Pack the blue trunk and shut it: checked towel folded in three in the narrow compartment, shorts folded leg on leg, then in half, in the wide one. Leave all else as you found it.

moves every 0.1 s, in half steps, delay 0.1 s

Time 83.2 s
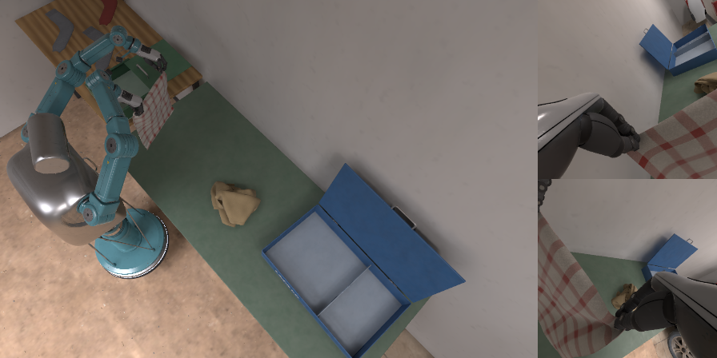C566 R373834476492600501598508485000t516541626i522552626m503546625e378798412 L392834533523597496404523514000t514458625i521454624m505448627e300823516

B513459462
B516452455
B517446449
B518442445
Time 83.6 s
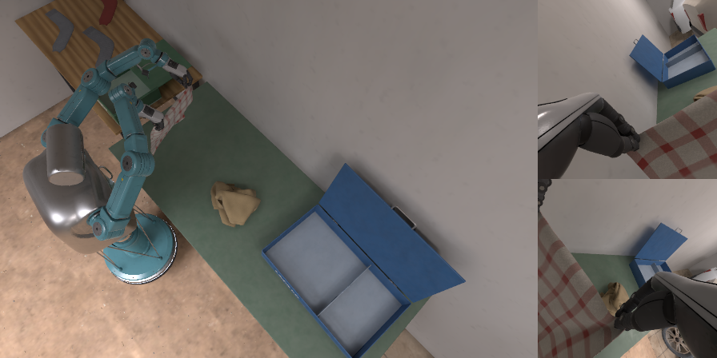C566 R401834454492600503596509472000t516541626i522552626m503546625e398798390 L429834508522597493407523527000t514458625i521454624m505448627e334823503

B518438442
B519437440
B519437440
B518439442
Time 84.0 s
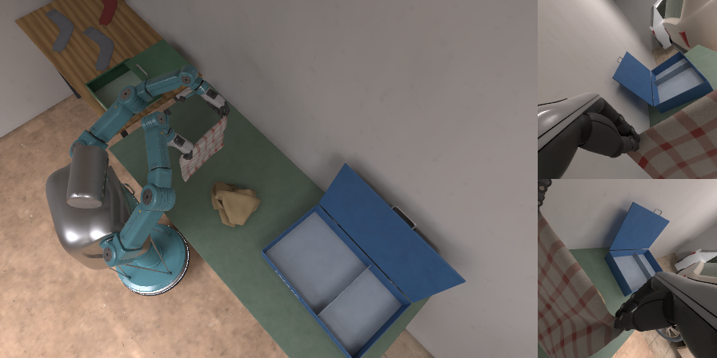C566 R434834418492600504589509455000t516541626i522552626m503546625e419798356 L471834466520597490413523544000t514458625i521454624m505447627e377823479

B517443446
B516448451
B514455457
B512463464
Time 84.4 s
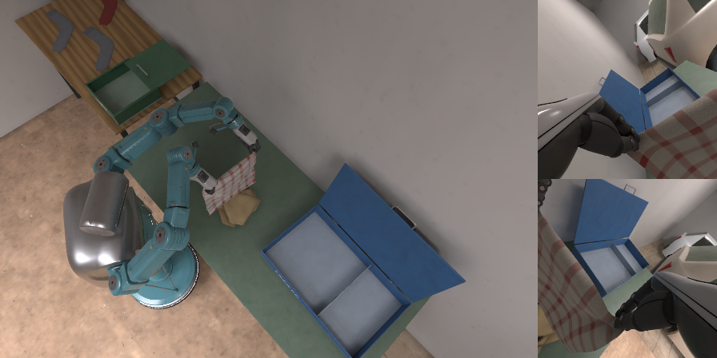C566 R456834383493600506581509442000t516541626i522552626m503546625e431798324 L500834424518597487421523557000t514458625i521454624m505447627e409823452

B509472473
B506481482
B503491491
hold
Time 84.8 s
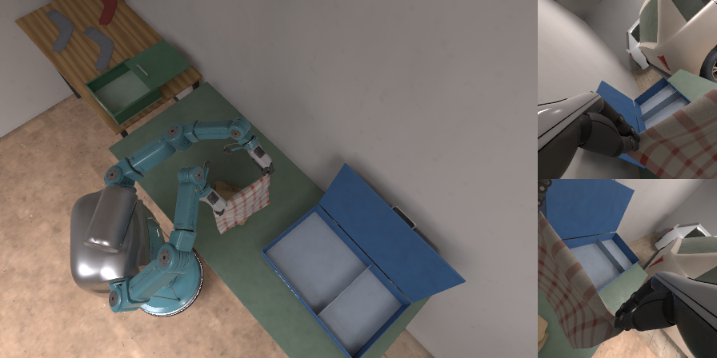C566 R463834368493600506577509437000t516542626i522553626m503546624e435798311 L509834407518597486425523562000t514458625i521454624m505447627e420823440

hold
hold
hold
hold
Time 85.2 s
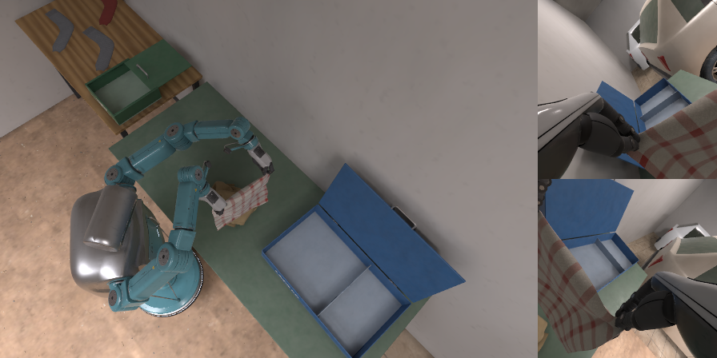C566 R463834369493600506577509437000t516543625i522553626m503546625e435798312 L509834408518597486425523561000t514458625i521454624m505447627e420823441

hold
hold
R500500500
hold
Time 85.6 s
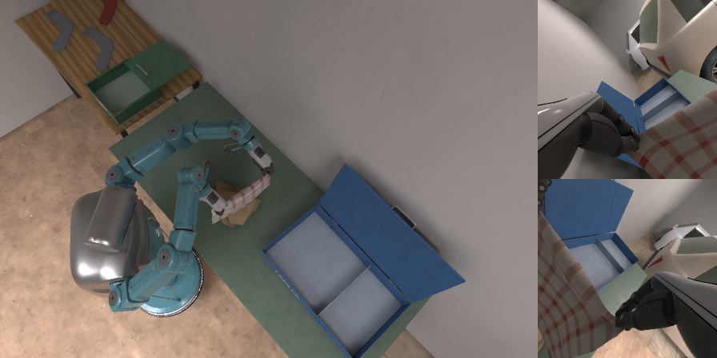C566 R463834369493600506577509437000t516544625i522553626m503546625e435798312 L509834408518597486425523562000t514458625i521454624m505447627e420823441

hold
hold
hold
hold
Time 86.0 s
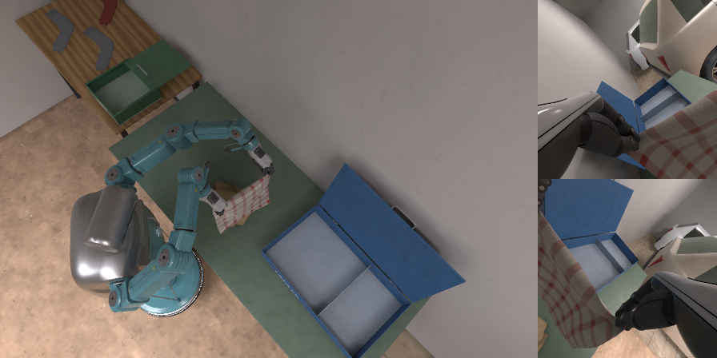C566 R463834369493600506577509437000t516544625i522553626m503546625e435798312 L509834408518597486425523562000t514458625i521454624m505447627e420823441

hold
hold
B501499500
B503496500
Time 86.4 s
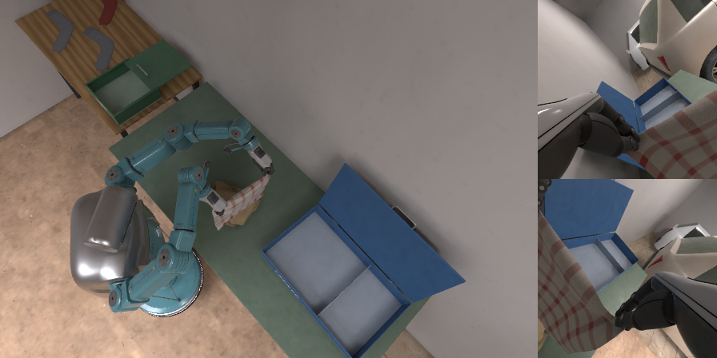C566 R463834369493600506577509437000t516544625i522553626m503546625e435798312 L509834408518597486425523562000t514458625i521454624m505447627e420823441

B507492500
B512487500
B516482500
B520477500
